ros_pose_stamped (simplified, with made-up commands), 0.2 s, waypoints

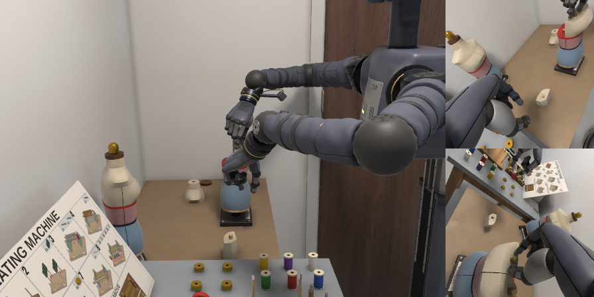R 473 -210 282, 21 -4 -98, 34 94 3, 11, tips 15 28 125, 15 65 126, 6 43 73, -10 41 64, -22 40 57. L 460 121 262, -15 -21 -97, -82 57 0, 10, tips 14 -29 124, 15 -66 126, 6 -44 74, -10 -40 66, -21 -39 60. Base. Camera 488 1152 680, 3 -96 -29, -100 -2 -3
right_pose: {position: {x: 0.4734, y: -0.2097, z: 0.2825}, orientation: {x: 0.172, y: 0.979, z: -0.001, w: 0.106}}
right_gripper: {position: 0.0114}
right_thumb: {thumb_x: 0.0151, thumb_y: 0.0279, thumb_z: 0.1248}
right_index: {index_x: 0.0151, index_y: 0.0652, index_z: 0.1258}
right_middle: {middle_x: 0.0063, middle_y: 0.0434, middle_z: 0.0734}
right_ring: {ring_x: -0.0098, ring_y: 0.0410, ring_z: 0.0640}
right_little: {little_x: -0.0220, little_y: 0.0399, little_z: 0.0569}
left_pose: {position: {x: 0.4600, y: 0.1208, z: 0.2624}, orientation: {x: 0.458, y: -0.879, z: 0.058, w: 0.116}}
left_gripper: {position: 0.0105}
left_thumb: {thumb_x: 0.0144, thumb_y: -0.0291, thumb_z: 0.1244}
left_index: {index_x: 0.0149, index_y: -0.0655, index_z: 0.1258}
left_middle: {middle_x: 0.0065, middle_y: -0.0437, middle_z: 0.0738}
left_ring: {ring_x: -0.0099, ring_y: -0.0404, ring_z: 0.0660}
left_little: {little_x: -0.0211, little_y: -0.0393, little_z: 0.0598}
base: {forward: 0.0000, left: 0.0000, turn_left: 0.000}

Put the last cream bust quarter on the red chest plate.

right_pose: {position: {x: 0.4735, y: -0.2097, z: 0.2903}, orientation: {x: 0.173, y: 0.979, z: -0.009, w: 0.105}}
right_gripper: {position: 0.0104}
right_thumb: {thumb_x: 0.0156, thumb_y: 0.0283, thumb_z: 0.1250}
right_index: {index_x: 0.0150, index_y: 0.0653, index_z: 0.1258}
right_middle: {middle_x: 0.0062, middle_y: 0.0432, middle_z: 0.0738}
right_ring: {ring_x: -0.0098, ring_y: 0.0411, ring_z: 0.0651}
right_little: {little_x: -0.0220, little_y: 0.0399, little_z: 0.0586}
left_pose: {position: {x: 0.4600, y: 0.1204, z: 0.2628}, orientation: {x: 0.458, y: -0.879, z: 0.058, w: 0.116}}
left_gripper: {position: 0.0113}
left_thumb: {thumb_x: 0.0145, thumb_y: -0.0294, thumb_z: 0.1244}
left_index: {index_x: 0.0147, index_y: -0.0652, index_z: 0.1257}
left_middle: {middle_x: 0.0063, middle_y: -0.0440, middle_z: 0.0737}
left_ring: {ring_x: -0.0099, ring_y: -0.0405, ring_z: 0.0658}
left_little: {little_x: -0.0217, little_y: -0.0391, little_z: 0.0591}
